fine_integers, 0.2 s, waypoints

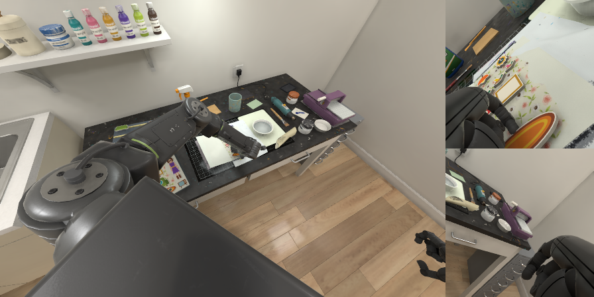R 378 -380 234, 28 9 -96, 91 28 30, 22, tips 14 15 90, 14 63 92, 6 37 62, -8 34 55, -18 33 50. L 546 198 9, 0 0 -100, -54 -84 0, 15, tips 14 -21 90, 14 -58 92, 6 -38 53, -9 -36 47, -18 -35 43. Base. Head 31 54. Camera 115 37 694, 49 30 -81, 52 -85 0
37805,-37951,23401,17508,23652,3605,2206,1367,1539,9028,1364,6348,9165,563,3661,6192,-829,3385,5530,-1794,3262,4977,54578,19759,936,30122,-8915,-46,1469,1375,-2061,9047,1413,-5758,9169,555,-3823,5255,-864,-3567,4684,-1829,-3495,4308,0,0,0,5493,9497

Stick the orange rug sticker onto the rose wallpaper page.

37822,-37944,23396,17504,23654,3584,2252,1368,1524,9027,1372,6311,9180,564,3661,6200,-831,3391,5524,-1775,3262,4978,54592,19740,871,30119,-8918,-34,1726,1371,-1895,9058,1413,-5958,9169,557,-3825,5247,-895,-3505,4745,-1783,-3447,4348,-6,0,-2,5481,9488
